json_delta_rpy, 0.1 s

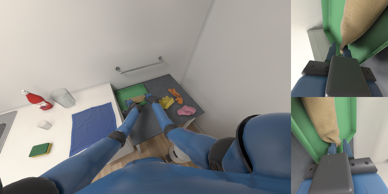R 739 -129 827, 82 20 -53, 52 13 85, 24. L 685 82 830, 73 45 -51, -51 -13 -85, 24. Base. Head -10 52. Camera 105 -13 1635, 60 -11 -79, -17 -98 0

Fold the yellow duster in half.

{"right": {"position": {"x": -2.3, "y": -2.2, "z": 2.9}}, "left": {"position": {"x": -3.0, "y": -0.4, "z": 3.5}}}
